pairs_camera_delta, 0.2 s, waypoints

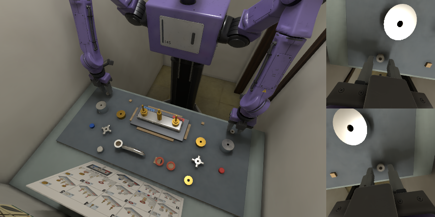R -308 -99 901, 2 55 83, -93 -29 21, 36. L 327 93 760, 2 55 84, -94 -29 21, 36. Base. Camera 744, -2 -55 -83

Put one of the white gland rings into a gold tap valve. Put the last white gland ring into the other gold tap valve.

R: position x=+0 y=+2 z=+3 rotation rx=+0.1 ry=+0.0 rz=+0.1 | L: position x=+0 y=+3 z=+3 rotation rx=-0.4 ry=+0.4 rz=+0.3 | base forward=+0 left=+0 turn_left=+0.0
